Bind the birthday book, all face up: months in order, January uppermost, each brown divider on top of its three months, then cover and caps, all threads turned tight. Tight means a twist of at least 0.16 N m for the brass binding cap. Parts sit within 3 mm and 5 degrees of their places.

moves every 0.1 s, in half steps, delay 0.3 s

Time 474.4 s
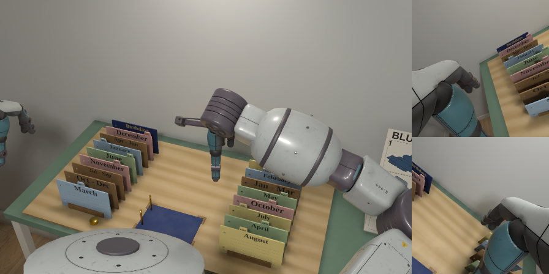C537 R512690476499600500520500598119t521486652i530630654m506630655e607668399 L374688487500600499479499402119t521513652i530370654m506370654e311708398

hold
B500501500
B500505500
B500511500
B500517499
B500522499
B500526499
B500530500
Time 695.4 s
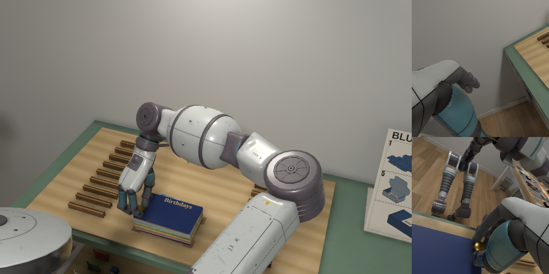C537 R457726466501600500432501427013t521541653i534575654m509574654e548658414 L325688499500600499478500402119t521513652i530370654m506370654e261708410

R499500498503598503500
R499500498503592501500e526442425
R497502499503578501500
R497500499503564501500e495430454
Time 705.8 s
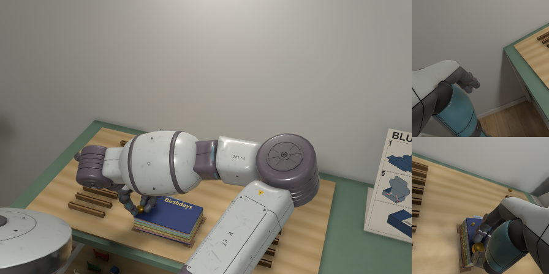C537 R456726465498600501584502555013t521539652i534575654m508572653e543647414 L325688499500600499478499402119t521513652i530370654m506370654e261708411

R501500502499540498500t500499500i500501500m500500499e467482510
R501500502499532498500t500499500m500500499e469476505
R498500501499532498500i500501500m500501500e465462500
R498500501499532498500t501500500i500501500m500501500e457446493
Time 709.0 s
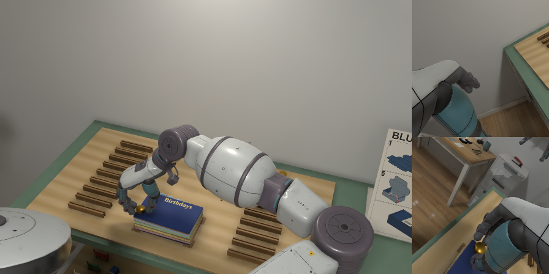C537 R457726465500600500400500504027t521534654i533581655m510582654e570678394 L325688499500600500478500402119t521513652i530370654m506370654e261708410

R498500501497392499500e420494586
R498500501497392499500e420484577
R498498501499392498500e420482571
R498500501500390496500e419448560
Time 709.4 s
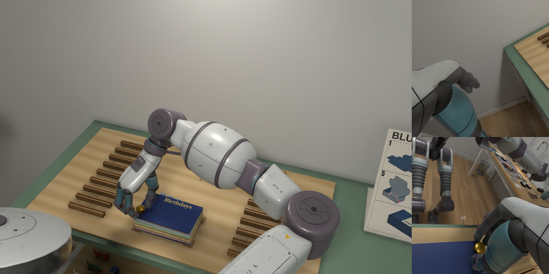C537 R457727466500600501424500434027t521534654i533581655m510582654e558683411 L325688499500600499479499402119t521513652i530370654m506370654e261708410

R498498501500390496500e422394541 Le500502500
R497496499499392498500e423362523
R499496498499392498500t500504499i500496499m500498500e426368511
R499496498501392497500t500506499i500493499m500495500e443410505
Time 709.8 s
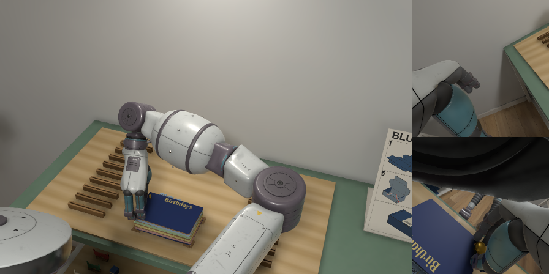C537 R457727466499600501493501400027t521534654i533581655m510582654e542678424 L325688499500600499478499402119t521513652i530370654m506370654e261708410

R501498497501404497500t500506500e458432499
R502500499501444497500i500501500m500495500
R501498502501480497500t500498500i500501500m500495500
R500500500m500495500
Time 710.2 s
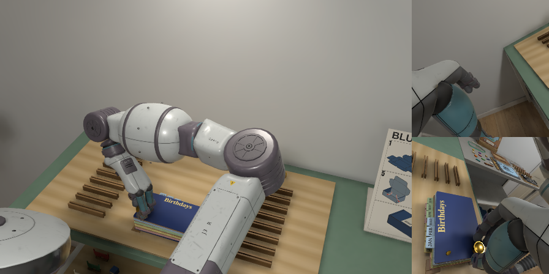C537 R456727466499600500565501424020t521538653i534578655m510579654e529654428 L325688499500600499478499402119t521513652i530370654m506370654e261708411

Rt500508498i500496499m499498499
R500500500500514500500t501517496i499491498m499494497e497494499
R500500500500554500500t502524493i499489497m499491495
R501500502500590500500t502523493i498490497e516506493
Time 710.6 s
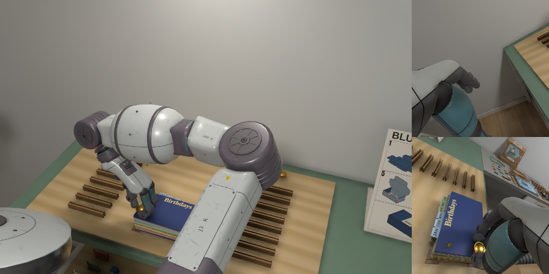C537 R456727466500600500576500435020t521537653i534579655m510575655e526649427 L325688499500600499478499402119t521513652i530370654m506370654e261708410

R503502501500608500500t503523492i498488496m499490495e528502483
R502500499501610502500
R502500499501610502500e560508462
R502500499499612503500m500491496e579534456
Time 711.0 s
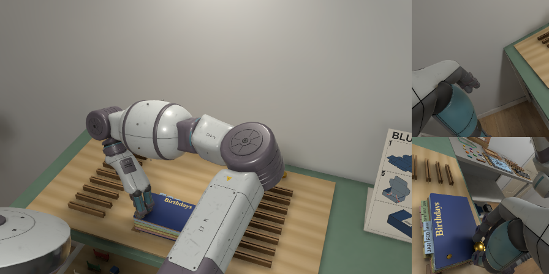C537 R456727466501600501541500409014t521541653i534576654m509575654e527649427 L325688499500600499478499402119t521513652i530370654m506370654e261708410

R501500497499612503500e595560449
R503502497499610503500e598560439
R501500497501610502500e596546425
R501500497502612504500e585516414
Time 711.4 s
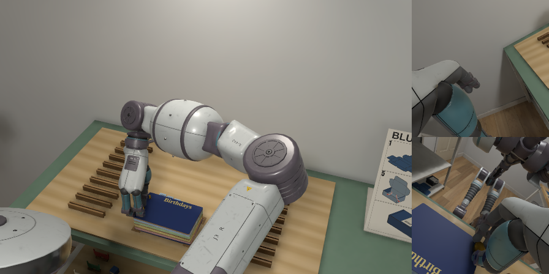C537 R456727466502600500462501408013t521541653i534576654m508574653e538651420 L325688499500600499478500402119t521513652i530370654m506370654e261708410

R501502497502612504500
R499500498502608504500e554464410
R499502498503596503500
R497500499503586501500t503523492m500492497e519436430
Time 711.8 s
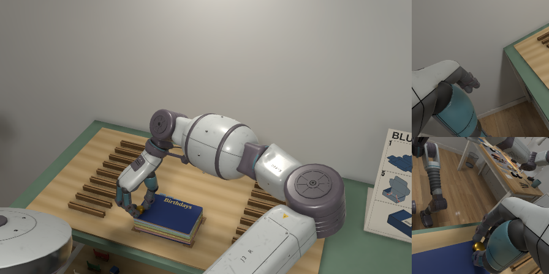C537 R457727466502600499407501463013t521541653i534576654m509574653e557660406 L325688499500600499478500402119t521513652i530370654m506370654e261708410

R497500499503576501500
R497500499503562501500e490430458
R498500501503552501500e479424468
R498502501503550501500e476434476
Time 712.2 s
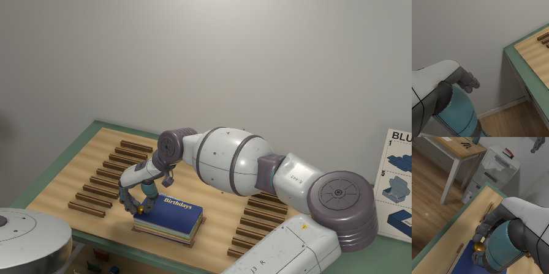C537 R457727465501600499405501530013t521541653i534575654m509574653e565650389 L325688499500600499478500402119t521513652i530370654m506370654e261708410

R498502501502550499500e486464484
R498502501502550499500e497488493
R498502501502552499500e501504502
R498502501502552499500e503510507
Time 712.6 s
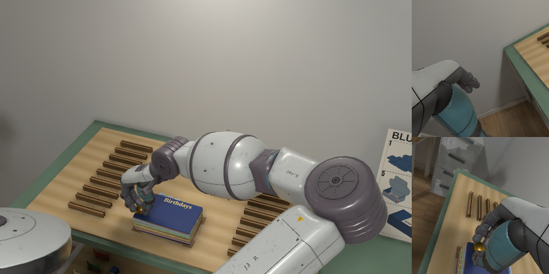C537 R457727465500600499424501564013t521541653i534575654m509574653e561635382 L325688498500600499478500402119t521513652i530370654m506370654e261708410

R496502502502552499500e504524518
R497502503502562499500e504540533
R499502503502574499500e500554550
R499502503501582497500t503517495i498492498m499495498e486560572
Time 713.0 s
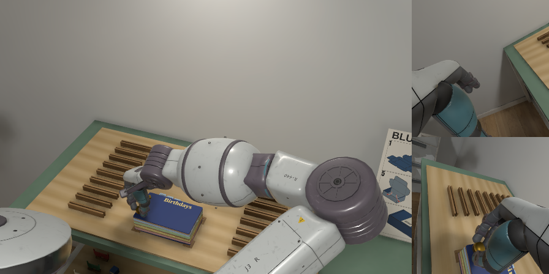C537 R457727465500600499452501588013t521541653i534575654m509574653e561635382 L325688499500600499478499402119t521513652i530370654m506370654e261708410

R497502503501590497500t501505499i499498500m500498500e462542587
R497500503501592497500t500499500i500501500m500501500
R499500503501564497500e448492560
R499500503501524497500m500501500e481514530
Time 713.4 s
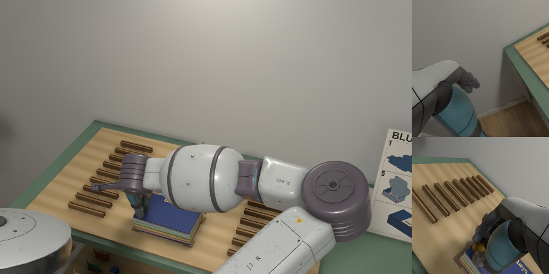C537 R456727465499600499505501600014t520540653i534575654m509574653e561645391 L325688498500600500479500402119t521513652i530370654m506370654e261708410

R501502502501472497500t501500500i500501500m500501500e529544491
R503502501499430498500t501498500i500504500m500504500
R504502498500410500500t501497500m500505500
R502500499501408502500t500497499e563546430
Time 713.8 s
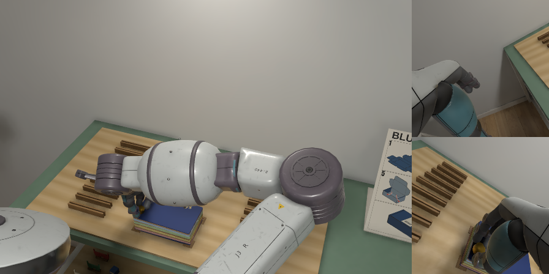C537 R456727465499600500538501592018t519537653i534576654m509576654e554647403 L325688499500600499478499402119t521513652i530370654m506370654e261708411

R500500500501414502500t501502500i500497501m500497501
R501498502501420502500t501501500m500496501
R503502501501426502500t501500500i499495500m500496500e524528470
R503500501501440502500i499494500m500495500
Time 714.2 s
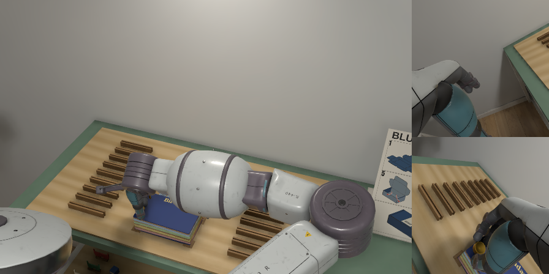C537 R456727465500600499477501597025t520534653i534580654m509581654e566658392 L325688499500600499478500402119t521513652i530370654m506370654e261708410

R501498502499466503500t500499500i500493500m500494500
R500498500499488503500t500501500i500498499m500499500
Rt501509499i499496498m500498498
Rt502518495i498493496m500495496
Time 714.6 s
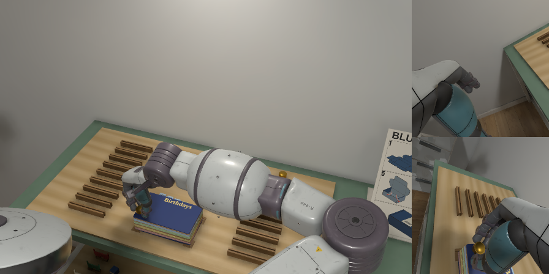C537 R457727465501600500435500576020t521535653i534575656m509575655e571663386 L325688499500600499478499402119t521513652i530370654m506370654e261708410

R500500500500510500500t502524492i498488495m499490494
R500500500500530500500t502522493i498487495
R500498500500548500500t502522493i498486495m499489495e488476508
R498498501502556499500m500490497
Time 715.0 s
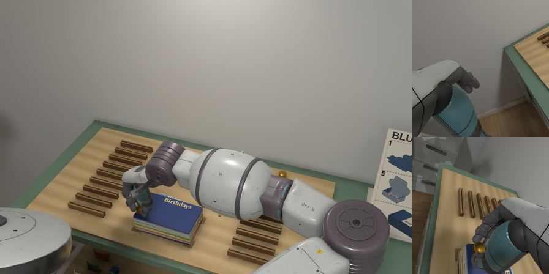C537 R457727465500600500434500575015t522538653i534574655m509574654e572664385 L325688499500600499478499402119t521513652i530370654m506370654e261708411

R498498501502558499500i497487496
R500498500502556499500e472472530
R500498500499556498500
R500498500499556498500
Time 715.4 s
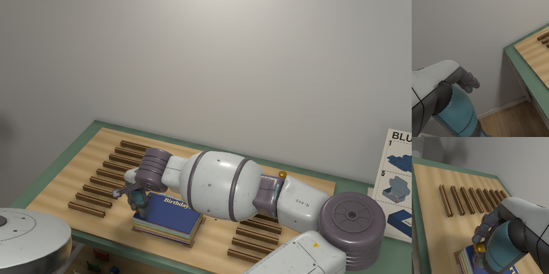C537 R456727465499600500464500593013t519539652i535572654m509573653e570661387 L325688499500600499478499402119t521513652i530370654m506370654e261708411

R498500501501558497500e459470546
R498498501501558497500
R498498501499556498500t505522493
R500498500499556498500e447470548
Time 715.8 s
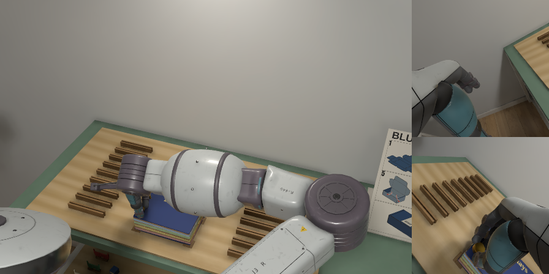C537 R456727465499600500504500600013t520539652i535573655m509573654e564656394 L325688499500600499479499402119t521513652i530370654m506370654e261708410

R500498500499556498500
R498498501499556498500
R498498501499558498500e444482547
R498498501499558498500
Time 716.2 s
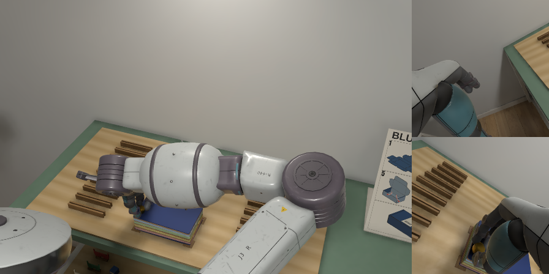C537 R457727465499600500544500590013t520539653i535573655m509572654e555650404 L325688499500600499478499402119t521513652i530370654m506370654e261708410

R498498501499556498500e447484539
R498498501499556498500t506523493
R500498500499556498500
R499498498499558498500e457492530
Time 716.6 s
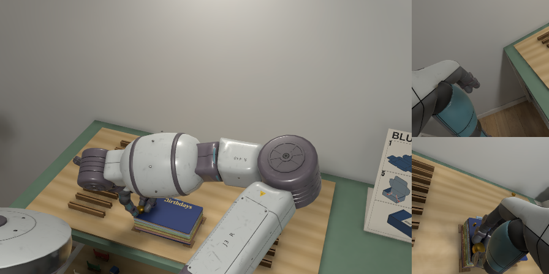C537 R456727465499600500577501564013t520539653i534572655m509572654e544647413 L325688499500600499478499402119t521513652i530370654m506370654e261708411

R499498498497558499500e447464519
R499496498498558501500e451462513
R499496498500556500500t510523493m499489495e458468510
R500498500500556500500e457464506
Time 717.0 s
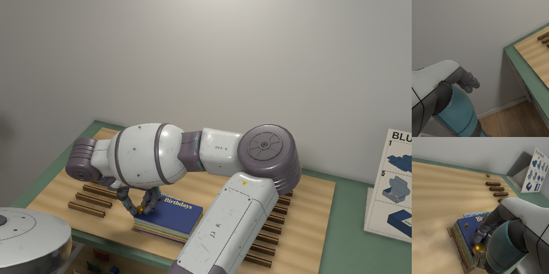C537 R456727466500600501596500528013t517539652i535572654m509574654e535646420 L325688499500600499479499402119t521513652i530370654m506370654e261708410

R500498500499550498500t512522493i497490496m499487494
R499500498500500500500
Rt515522493m498485493
R501498497
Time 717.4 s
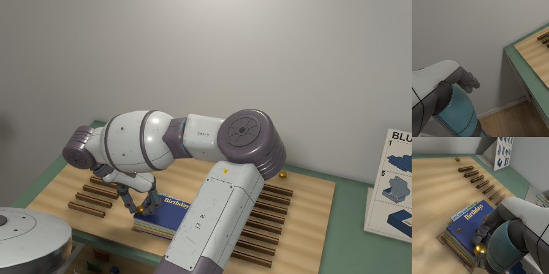C537 R456727466500600501599500488013t515540652i535570654m509576655e525638422 L325688499500600499478499402119t521513652i530370654m506370654e261708410

hold
hold
Rt514522493m500487495
Rt507510498i499495499m500494498
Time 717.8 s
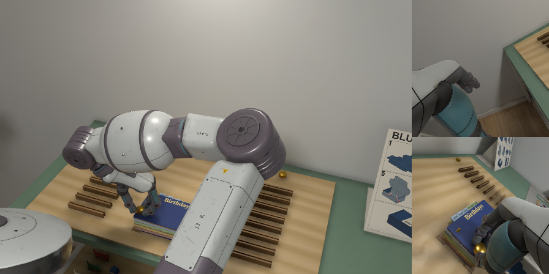C537 R456727466500600501600501493013t517539652i534571654m508575654e525637422 L325688499500600499478499402119t521513652i530370654m506370654e261708411

R499498498500500500500t499500500i501500500m500499500
Rt500499500i500501500m499500500
R500498500500494500500m500501500
R502498499500472500500t501499500i499501500
R501494497500450500500t501501500i499499500
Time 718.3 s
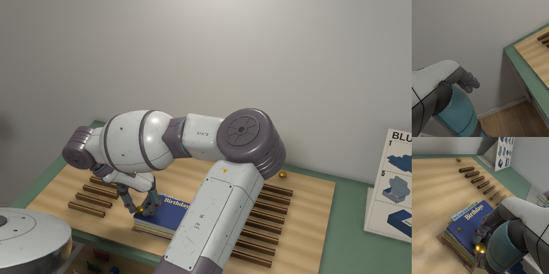C537 R456727466500600501600500494015t516538653i535572655m508576655e525637422 L325688499500600499478499402119t521513652i530370654m506370654e261708411

R501472497500438500500t501497499i500503499m500503499
R504450500500434500500t502493500i500510499m500507499
R528448514500434500500t503492501i499513500m500508500e570486436
R556466528501436502500t503496501i499509501m501505500e594510426
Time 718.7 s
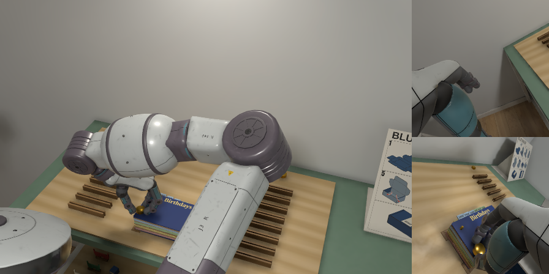C537 R456726466500600500598500519017t516537653i535573655m508577655e528637420 L325688499500600499478499402119t521513652i530370654m506370654e261708411

R581486539501442502500t503499501e617560428
R596500545501446502500m501501500e624598430
R603510550501448502500e617608424
R603510550501450502500e598584415
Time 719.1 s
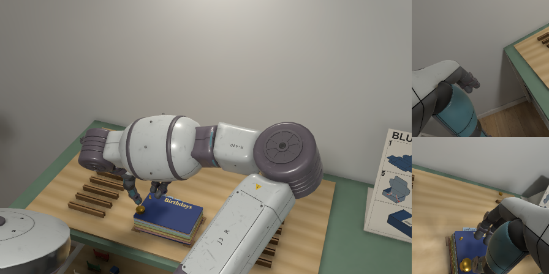C537 R464717469500600500579500562034t519530653i534585655m508584654e542635408 L325688499500600500478500402119t521513652i530370654m506370654e261708410

R603508549501450502500e580562410
R600506548503450501500e568556413
R603508549503450501500e556552420
R603510550501448502500e545546430
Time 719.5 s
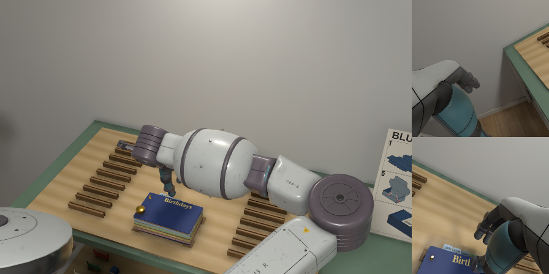C537 R485718480500600499550501587034t521531654i534585655m509585654e565654392 L325688499500600499478500402119t521513652i530370654m506370654e261708410

R603510550501448502500e535540441
R602508551502450504500e527536453
R602508551502450504500
R602506551501450502500
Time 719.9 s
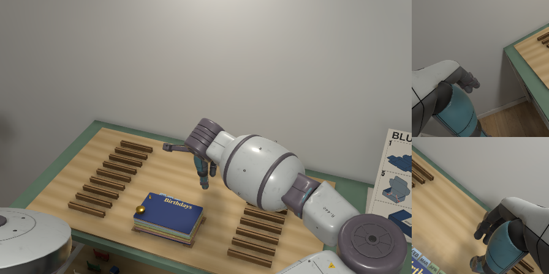C537 R506719490501600499514501599034t521531654i534585655m509585654e576664376 L325688499500600500478500402119t521513652i530370654m506370654e261708410

R603508550501450502500
R601508549501448502500
R599508550503448501500e489522535
R596506549502450499500
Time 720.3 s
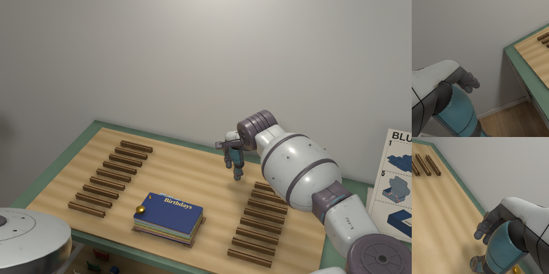C537 R527720500500600499477501597034t521531654i534585655m509585654e580671371 L325688499500600500478500402119t521513652i530370654m506370654e261708410

R593512546502452499500
R582522542502454499500
R568534535501460497500
R556538528501466497500
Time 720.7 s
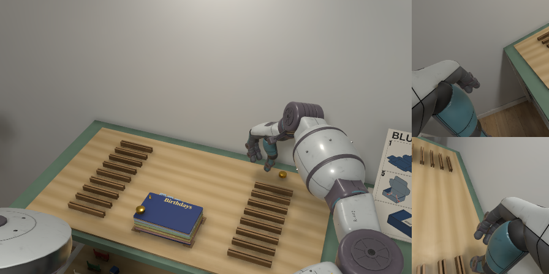C537 R548722511499600500444500583034t521531654i534585655m509585654e578676378 L325688499500600500478500402119t521513652i530370654m506370654e261708410

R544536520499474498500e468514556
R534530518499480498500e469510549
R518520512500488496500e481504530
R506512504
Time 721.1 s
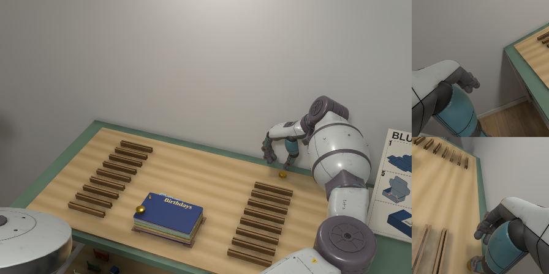C537 R562729517499600500423499564034t521531654i534585655m509585654e571683392 L325688499500600499478499402119t521513652i530370654m506370654e261708411

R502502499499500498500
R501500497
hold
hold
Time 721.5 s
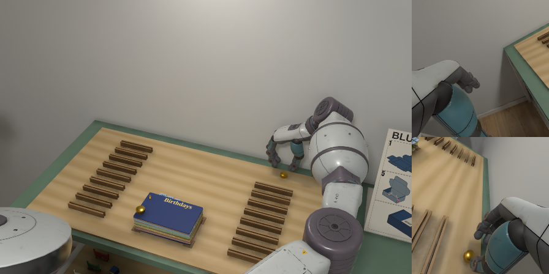C537 R565733519500600500419500558034t521531654i534585655m509585654e567684399 L325688499500600499478499402119t521513652i530370654m506370654e261708411

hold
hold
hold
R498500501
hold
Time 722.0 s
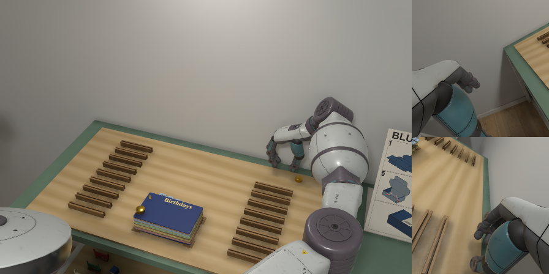C537 R565733519500600500419500558034t521531654i534585655m509585654e567684399 L325688499500600499478499402119t521513652i530370654m506370654e261708410

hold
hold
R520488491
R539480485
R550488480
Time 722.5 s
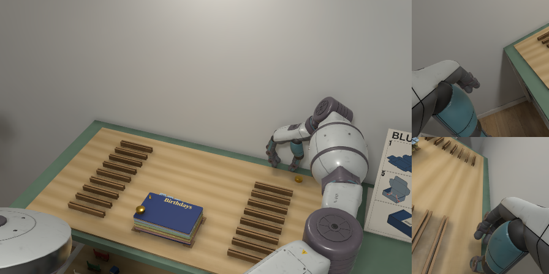C537 R565733519500600500419500558034t521531654i534585655m509585654e567684399 L325688499500600499478499402119t521513652i530370654m506370654e261708410

R548504481
R539514485
R528516490
R514512496
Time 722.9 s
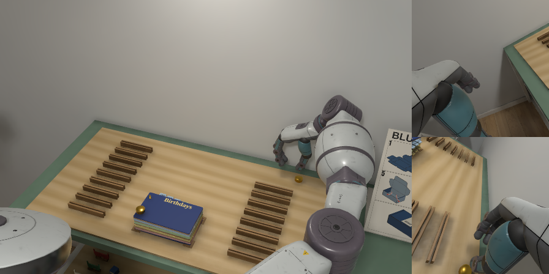C537 R571730517500600500419500558034t521531654i534585655m509585654e568684398 L325688499500600499478499402119t521513652i530370654m506370654e261708410

R506506499
R500502500
hold
hold
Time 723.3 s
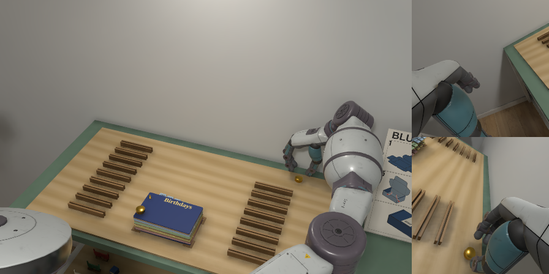C537 R578733514500600500419500558034t521531654i534585655m509585654e568685397 L325688499500600499478499402119t521513652i530370654m506370654e261708410

hold
R500502500e500494500
R498506496e504494494
R498510495500498500500
R499512494
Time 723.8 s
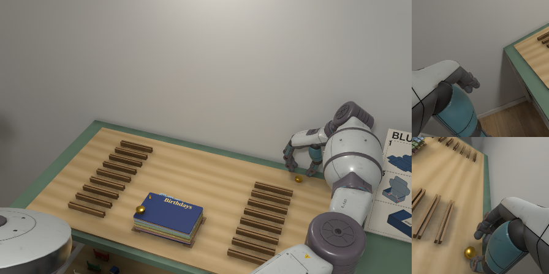C537 R578733514500600500419500558034t521531654i534585655m509585654e568686397 L325688499500600499478499402119t521513652i530370654m506370654e261708410

R500510496
R500510496
R498510495
R498512496
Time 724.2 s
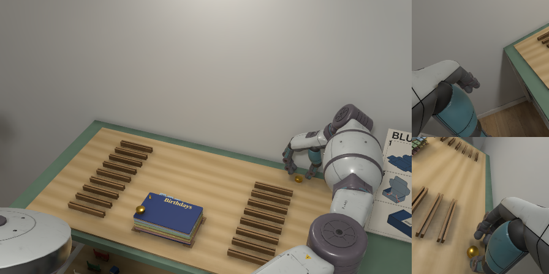C537 R578735513500600500418500558034t521531654i534585655m509585654e569685396 L325688499500600499478499402119t521513652i530370654m506370654e261708410

R502512499
R502512499
R500512500
R500512500
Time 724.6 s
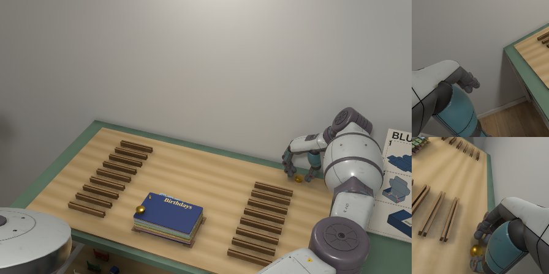C537 R577738512500600500418500557034t521531654i534585655m509585654e570686395 L325688499500600499478499402119t521513652i530370654m506370654e261708410

R500512500
R500512500
R500510500
R500500500
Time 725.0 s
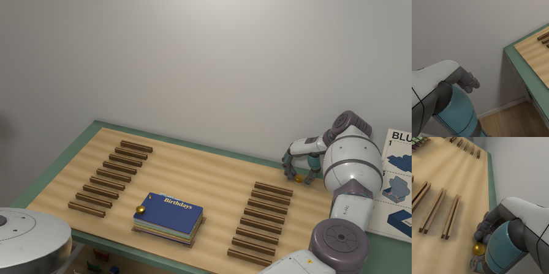C537 R578740512500600500418500558034t521531654i534585655m509585654e570688395 L325688499500600499478499402119t521513652i530370654m506370654e261708410

hold
hold
hold
hold
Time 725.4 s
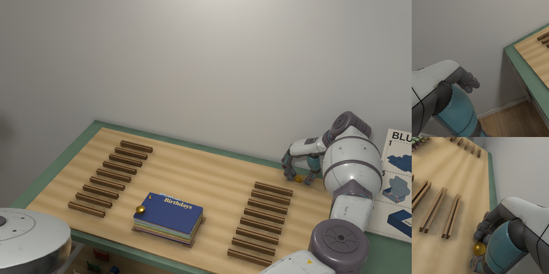C537 R578740512500600500418500557034t521531653i534585655m509585654e570688395 L325688499500600499478499402119t521513652i530370654m506370654e261708410

hold
Rt500504500i500497500m500498500
Rt500506500i500495500m500495500
Ri500494500
Rt500506500i500494500m500495500
Rt500505500i500494500m500495500
